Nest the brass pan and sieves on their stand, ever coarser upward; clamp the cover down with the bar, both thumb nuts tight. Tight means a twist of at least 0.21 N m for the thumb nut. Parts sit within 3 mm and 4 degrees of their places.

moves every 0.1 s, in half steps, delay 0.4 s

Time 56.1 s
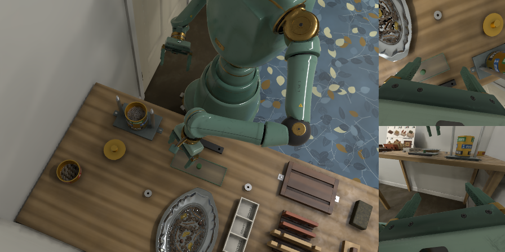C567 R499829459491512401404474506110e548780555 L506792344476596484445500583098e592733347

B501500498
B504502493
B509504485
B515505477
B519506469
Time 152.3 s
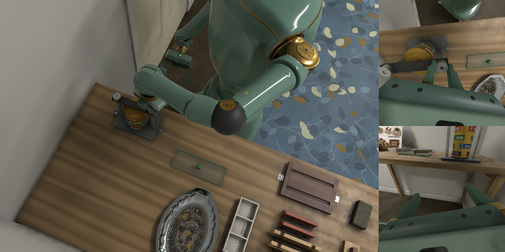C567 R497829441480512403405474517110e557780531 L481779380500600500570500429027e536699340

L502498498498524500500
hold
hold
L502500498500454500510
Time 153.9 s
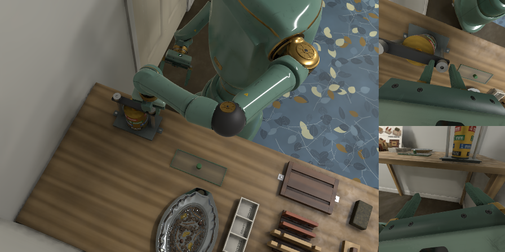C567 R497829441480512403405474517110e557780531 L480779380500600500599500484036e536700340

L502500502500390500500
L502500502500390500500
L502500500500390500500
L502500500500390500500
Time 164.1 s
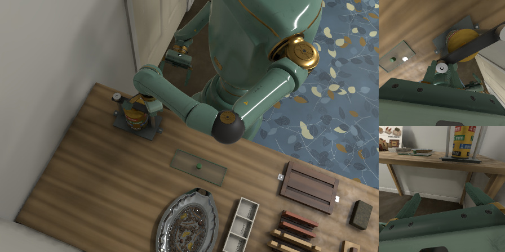C567 R497829441480512403405474517110e557780531 L481780380501600500469500595027e537708338

L502500498500610500500
L502500498500612500500
L502500498500610500500
L502500498500610500500
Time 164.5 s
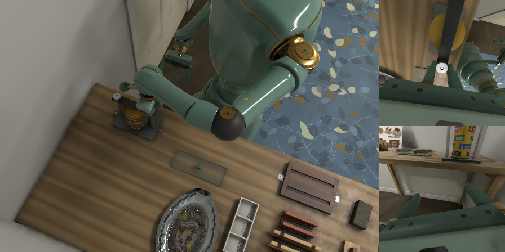C567 R497829441480512403405474517110e557780531 L481780380500600500547500588026e536705338

L502500498500610500500
L502500498500610500500
L502500498500610500500
L502500498500610500500
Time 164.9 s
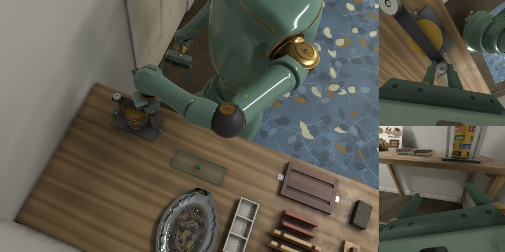C567 R497829441480512403405474517110e557780531 L481780380500600500597500526026e536702339

L502500498500612500500
L502500498500612500500
L504500500500612500500
L504500500500604500500
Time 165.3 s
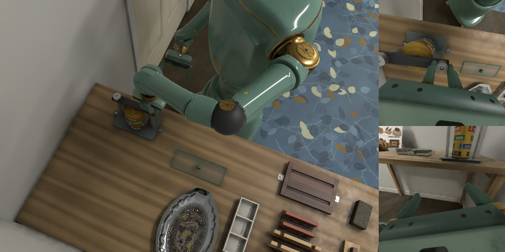C567 R497829441480512403405474517110e557780531 L481780380501600500586499448026e536699340

L504500500500570500500
L504500498
L504500498498506500500
hold
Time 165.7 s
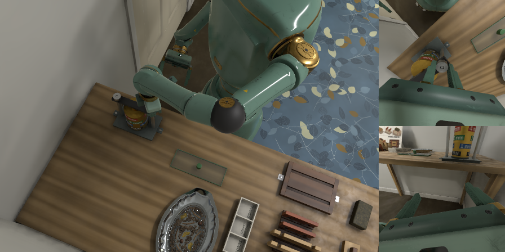C567 R497829441480512403405474517110e557780531 L480780380500600500523500403027e535697341

L504500498500502500500
L502500498500514500500
L502500498500524500500
L504500498500520500500
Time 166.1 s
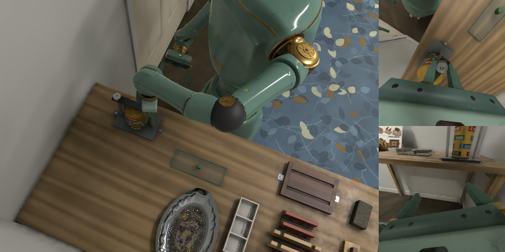C567 R497829441480512403405474517110e557780531 L480780380500600500502500400026e535697341

hold
hold
L502500500500500500500
hold
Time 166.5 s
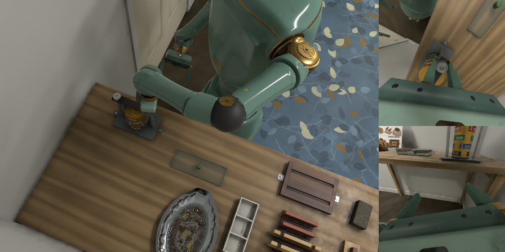C567 R497829441480512403405474517110e557780531 L480780380500600501492501400026e535697341

hold
hold
hold
hold
hold
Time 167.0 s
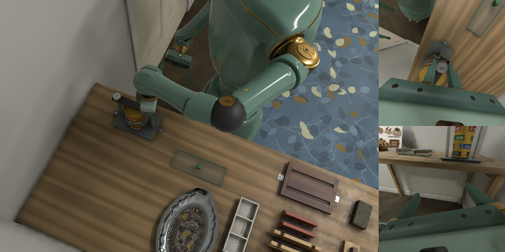C567 R497829441480512403405474517110e557780531 L480780380501600501490501401026e535697342

hold
L502500500500500500526
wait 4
L502492502
L504482500498502500500
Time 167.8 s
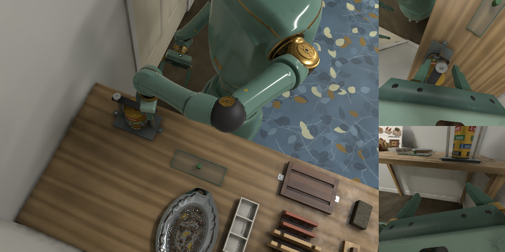C567 R497829441480512403405474517110e557780531 L480780380501600501490501401052e535697341

L504464500
L506442500
L514424501
L522412503
L532414507
L536424504
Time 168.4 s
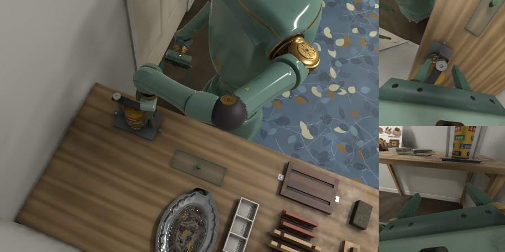C567 R497829441480512403405474517110e557780531 L480776380500600500489500401052e536694342

L532444505
L522464503
L514482503
L506492502
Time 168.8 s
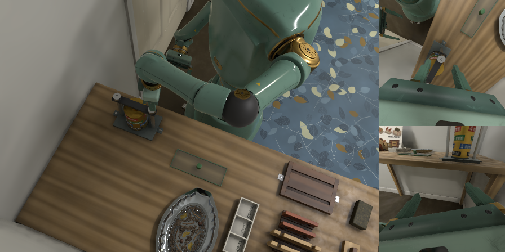C567 R497829441480512403405474517110e557780531 L484759380500600500489500401052e542684340

hold
hold
hold
hold
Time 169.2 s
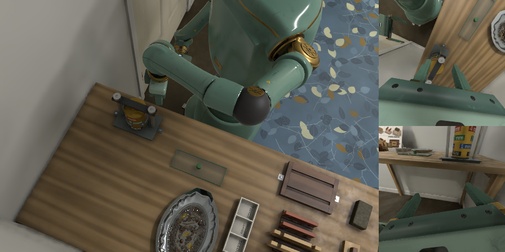C567 R497829441480512403405474517110e557780531 L489750381500600500489500401052e546679339

hold
hold
hold
hold
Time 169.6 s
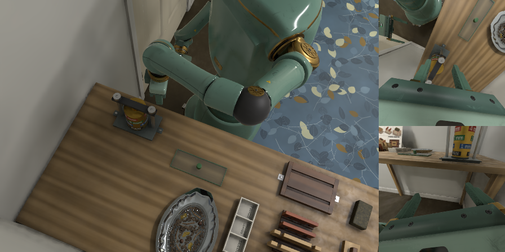C567 R497829441480512403405474517110e557780531 L489750381501600500489500401052e546679339

hold
hold
hold
hold
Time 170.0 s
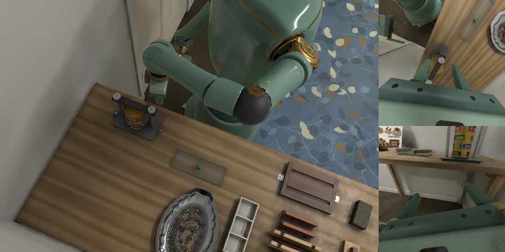C567 R497829441480512403405474517110e557780531 L489750381501600500489500401052e546679339

done
